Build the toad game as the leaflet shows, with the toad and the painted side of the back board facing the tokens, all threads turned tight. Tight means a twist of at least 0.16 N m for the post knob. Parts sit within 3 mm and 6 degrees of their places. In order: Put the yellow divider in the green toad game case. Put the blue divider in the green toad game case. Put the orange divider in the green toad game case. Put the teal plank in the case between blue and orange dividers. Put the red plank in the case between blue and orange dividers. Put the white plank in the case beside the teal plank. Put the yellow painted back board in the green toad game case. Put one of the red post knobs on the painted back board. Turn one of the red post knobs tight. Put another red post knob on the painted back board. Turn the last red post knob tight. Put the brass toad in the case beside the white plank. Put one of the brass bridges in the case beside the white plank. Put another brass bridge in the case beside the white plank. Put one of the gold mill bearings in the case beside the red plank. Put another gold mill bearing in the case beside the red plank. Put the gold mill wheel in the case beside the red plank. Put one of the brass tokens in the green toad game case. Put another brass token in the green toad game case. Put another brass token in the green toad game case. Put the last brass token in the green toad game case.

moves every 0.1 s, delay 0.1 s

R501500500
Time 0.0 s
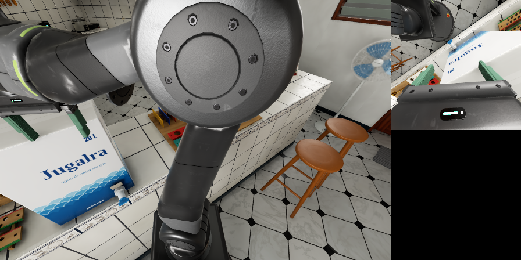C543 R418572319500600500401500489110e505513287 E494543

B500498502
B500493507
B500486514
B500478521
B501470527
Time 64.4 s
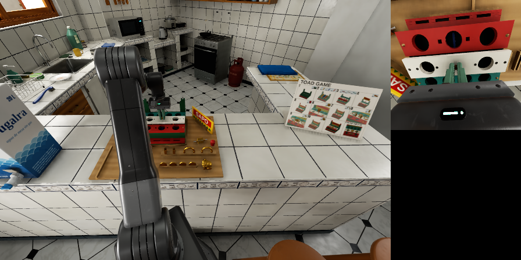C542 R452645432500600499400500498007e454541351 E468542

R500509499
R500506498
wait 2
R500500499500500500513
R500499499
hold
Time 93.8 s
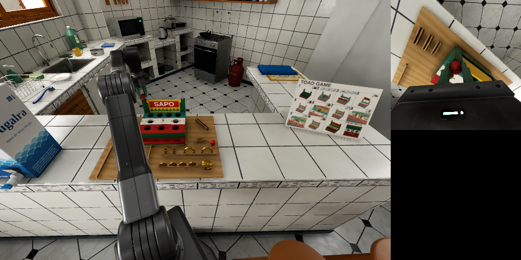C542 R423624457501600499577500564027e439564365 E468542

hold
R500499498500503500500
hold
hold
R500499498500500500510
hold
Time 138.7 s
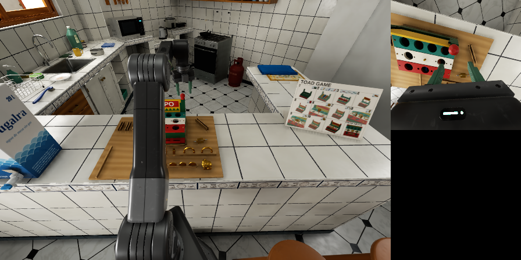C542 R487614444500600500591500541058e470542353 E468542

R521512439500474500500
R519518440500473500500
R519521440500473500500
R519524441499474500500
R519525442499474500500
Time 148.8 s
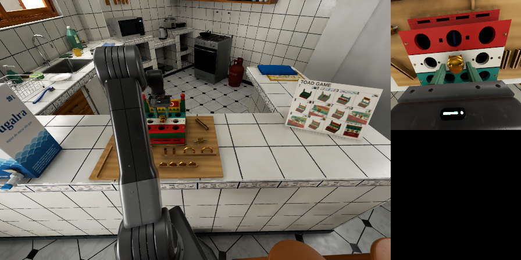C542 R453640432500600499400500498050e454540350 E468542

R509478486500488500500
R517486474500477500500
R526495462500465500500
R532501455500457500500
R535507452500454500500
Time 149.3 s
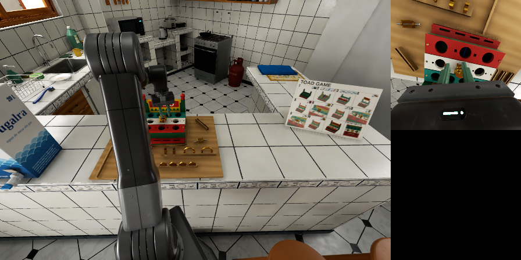C542 R461633420500600499409500459028e459532340 E468542

R535512452500454500500
R534518453500455500500
R533522455500456500500
R531524460500461500500
R527524466500467499500
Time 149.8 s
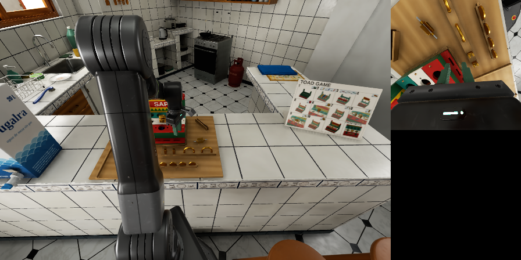C542 R481643395500600500474500404028e468523327 E468542

R520522475500475499500
R513518483500483500500
R507512491500491500500
R503507495500496500500
hold
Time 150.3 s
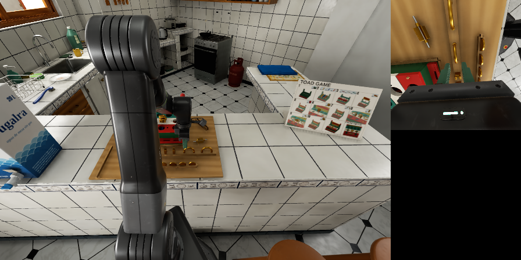C542 R488652387500600500502500400028e471524328 E468542

hold
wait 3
R499500500
hold
hold
hold
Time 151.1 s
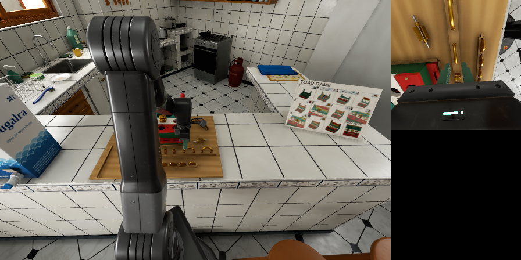C542 R488652387500600500502500400028e471524328 E468542

R499504499
R499509499
R499514499
R500515499
R500515498
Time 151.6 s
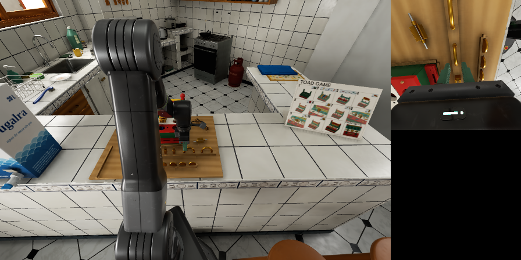C542 R487657387500600500502500400028e471525331 E468542

R500513498
R500509499
R500506499
hold
R499500499
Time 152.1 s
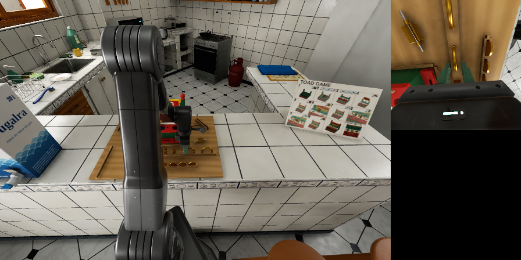C542 R488662387500600500502500400028e471528336 E468542

R499499499500500499472
hold
hold
hold
hold
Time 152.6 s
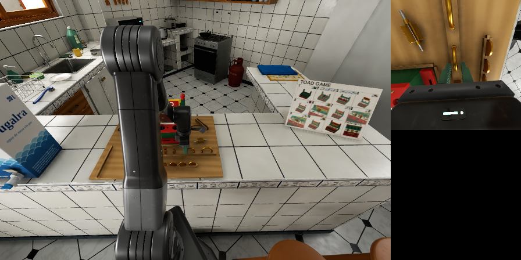C542 R487662387501600500502500400013e470528336 E468542

hold
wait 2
R500492499
R498483500
R491472501
R481466503
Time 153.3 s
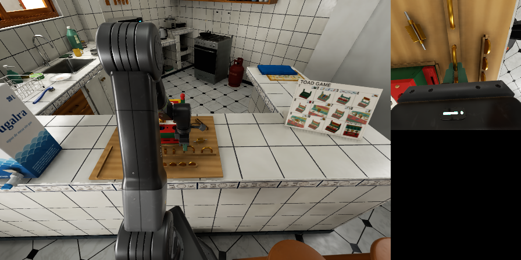C542 R487658387500600500502500400008e470527333 E468542

R466465509
R454467517
R448472524
R447477528
R447482532500500501500
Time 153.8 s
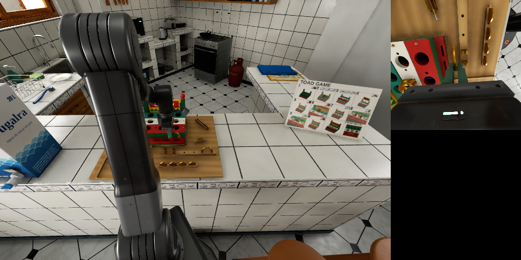C542 R466641396501600500502500400008e463522325 E468542

R449485536
R451489540
R453493542
R457498543
R463502543
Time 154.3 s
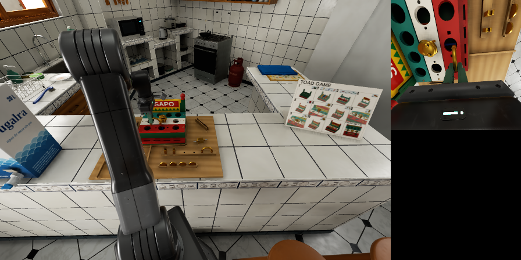C542 R440635416501600499502499400008e451530335 E468542

R474507537
R484511527
R492510515
R497506505
R500503500
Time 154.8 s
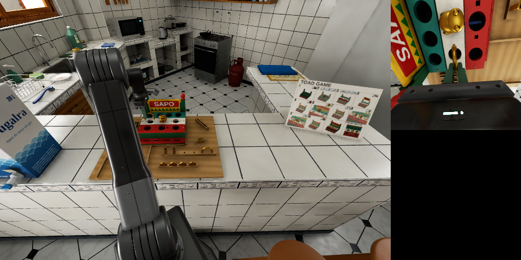C542 R429640431500600500502500400008e444542349 E468542

hold
hold
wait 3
R501498498
hold
hold
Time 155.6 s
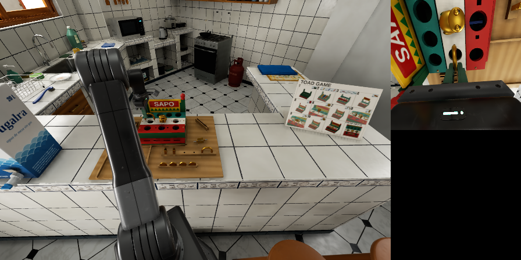C542 R430640431500600500502500400008e444542349 E468542

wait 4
R500501499
R500503499
R500505499
R500505499
R500505498
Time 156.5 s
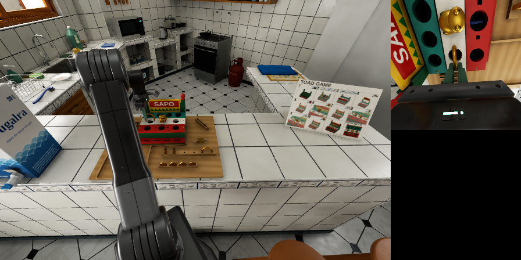C542 R430642432500600500502500400008e444542349 E468542

R500506498500499500500
R500506499
R500505499
hold
hold
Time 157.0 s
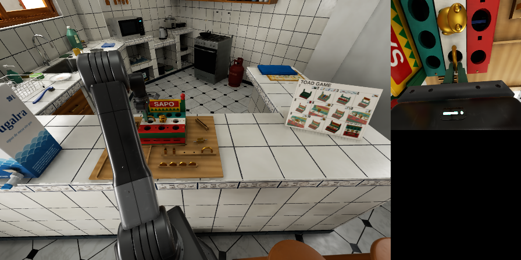C542 R430645431500600500503500400008e443543350 E468542

R501500499500500500512
R501499499
hold
R500499499
hold
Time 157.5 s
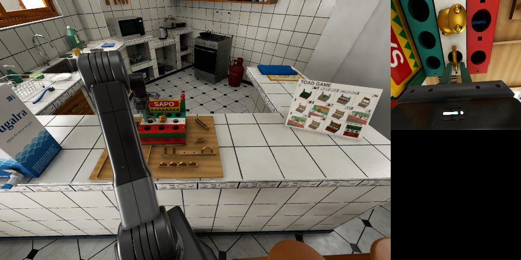C542 R430645431500600500503500400020e443543350 E468542

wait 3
R500487499500500500508
R501475498
R508468494
R518470489
R534478480
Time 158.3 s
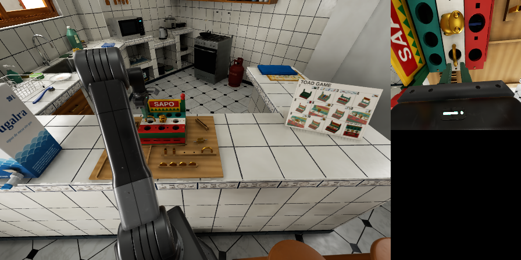C542 R432635430500600500503500400028e446538345 E468542

R548488471
R556498466500501500500
R557504465
R557509466
R556511467
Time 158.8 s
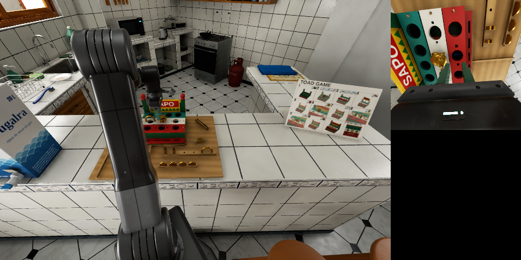C542 R455632417500600500502500400028e457529336 E468542

R556513467
R556515468
R556518469
R556519470
R554520471
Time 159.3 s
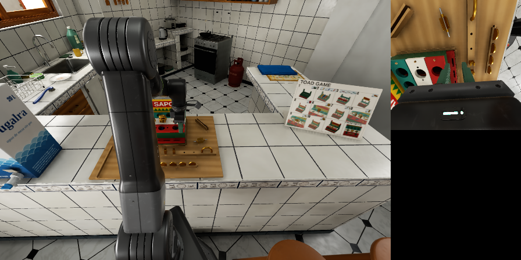C542 R485640400500600500502500400028e470524329 E468542

R551520474
R542519479
R531515484
R518510490
R508506495
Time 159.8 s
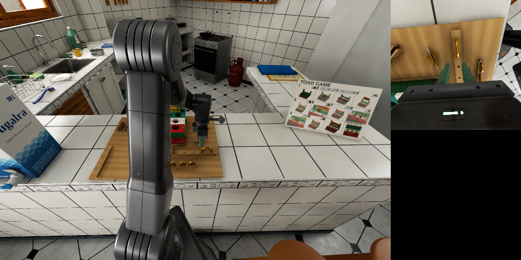C542 R510651388500600500502500400028e481526330 E468542

R502503498
hold
hold
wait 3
R499499500
hold
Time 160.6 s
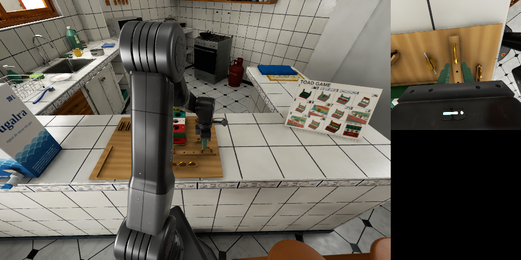C542 R511652387500600500502500400028e482526331 E468542

hold
hold
R499505498
R499510498
R499514499
R500515500
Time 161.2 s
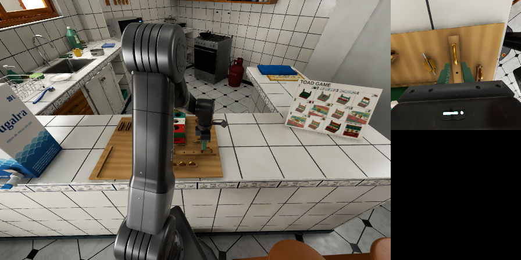C542 R511655387500600500502500400028e482527333 E468542

R500515499
R500513499
R499510498
R499506499
hold
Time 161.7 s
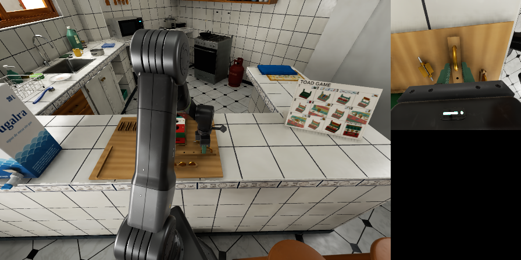C542 R511662387500600500502500400028e483530338 E468542

hold
R500499499501500500472
hold
R499500499500500500500
R499500499
hold
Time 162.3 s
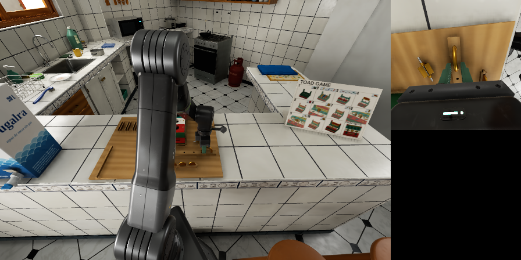C542 R511662387500600500502500400012e483530338 E468542

hold
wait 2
R500491499
R498483500
R491474507
R483469517
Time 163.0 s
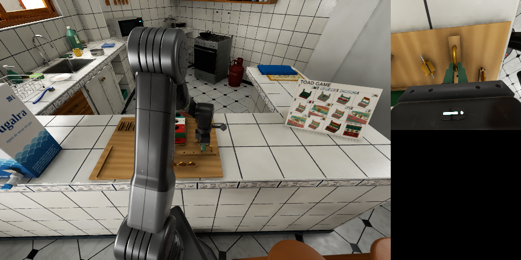C542 R510656388500600500502500400008e481528334 E468542

R472467529
R464468536
R459470541
R458473542
R456478543
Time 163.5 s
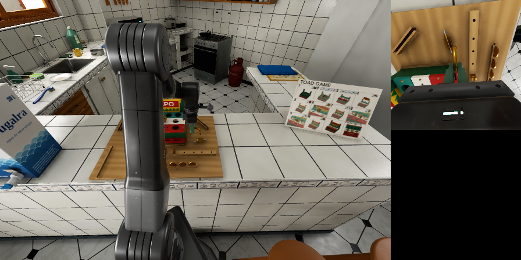C542 R494642405501600500502500400008e474527334 E468542

R455482543
R455489542
R458497539
R467506531
R477511522
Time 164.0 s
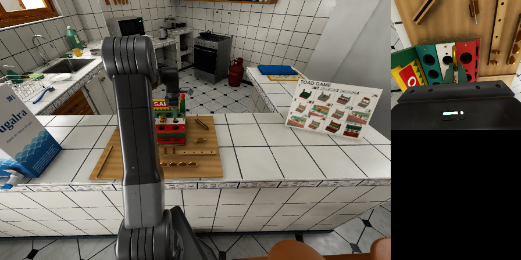C542 R470637429501600499502499400008e463536347 E468542

R488510511
R495507503
hold
R500501499
hold
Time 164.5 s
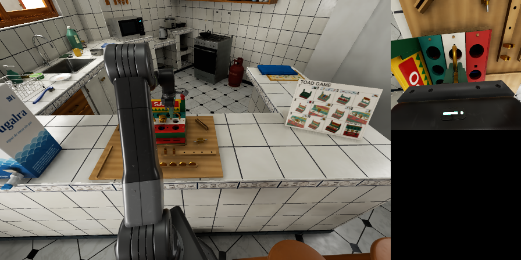C542 R467640432500600500502500400008e461539350 E468542

hold
R500498498
hold
R500498498
R500498497
hold
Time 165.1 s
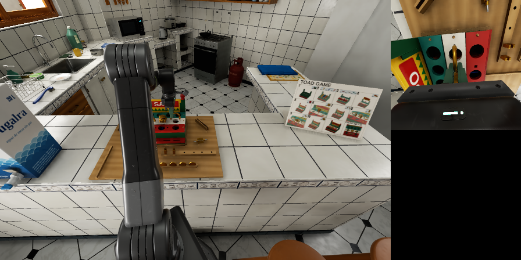C542 R467640432500600500502500400008e461539350 E468542

hold
R500499499
hold
R500500499
R500502499501500500500
R500504499
R500504499
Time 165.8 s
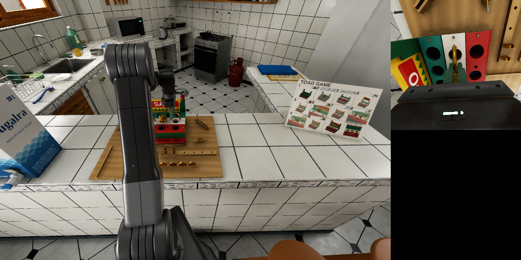C542 R467641432500600500502500400008e461539350 E468542

R500505499
R500506499
R500506498
R500505498
R500503498
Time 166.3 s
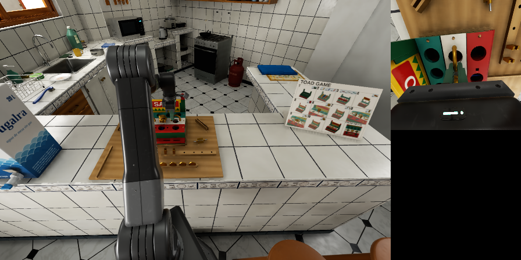C542 R467645432500600501502501400008e461540351 E468542

hold
hold
R499499499500500500512
hold
hold
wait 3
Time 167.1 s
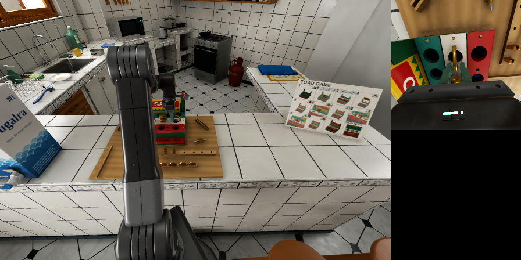C542 R467645432500600501502501400020e461540352 E468542

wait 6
R500490499501500500516
R500479498
R500472495500500500500
R499473490
R496482477
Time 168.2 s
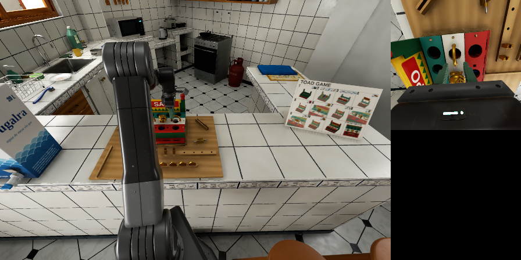C542 R467636431500600501502501400036e461536347 E468542

R494495462
R492505450
R491512445
R491519443
R492524445499500500500
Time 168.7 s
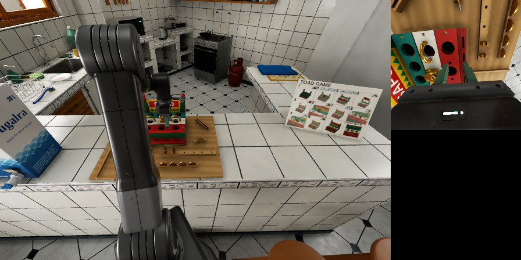C542 R464638409500600501502501400036e461527334 E468542

R493527451
R495529459
R497526470
R499521480
R499514489
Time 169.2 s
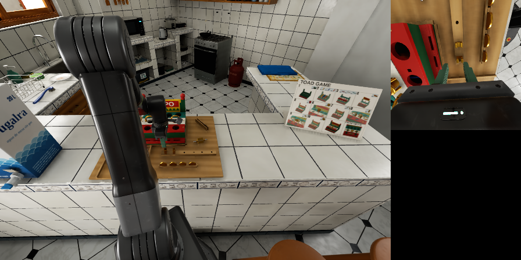C542 R461653387500600500502500400036e459524327 E468542

R499508494
R500503498
hold
hold
hold
